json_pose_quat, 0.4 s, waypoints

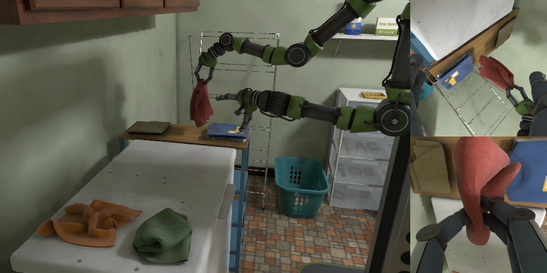R 781 -387 1127, 24 2 -97, -97 -9 -24, 0, tips 0 -9 147, 12 4 148, -12 3 148. L 586 5 1101, 57 -56 -60, 68 -9 72, 126, tips 0 75 146, 12 -74 146, -12 -74 146. Base. Camera 446 1292 1496, 17 -92 -36, -98 -19 2
{"right": {"position": [0.781, -0.387, 1.127], "rotation": [0.092, -0.733, 0.669, -0.082], "gripper": 0.000, "thumb": [0.000, -0.009, 0.147], "index": [0.012, 0.004, 0.148], "middle": [-0.012, 0.003, 0.148]}, "left": {"position": [0.586, 0.005, 1.101], "rotation": [0.437, 0.732, 0.516, 0.081], "gripper": 0.126, "thumb": [0.000, 0.075, 0.146], "index": [0.012, -0.074, 0.146], "middle": [-0.012, -0.074, 0.146]}, "base": [0.000, 0.000, 0.000]}

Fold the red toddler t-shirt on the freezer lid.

{"right": {"position": [0.787, -0.387, 1.127], "rotation": [0.016, -0.752, 0.659, -0.012], "thumb": [0.000, 0.008, 0.138], "index": [0.012, -0.009, 0.141], "middle": [-0.012, -0.010, 0.141]}}
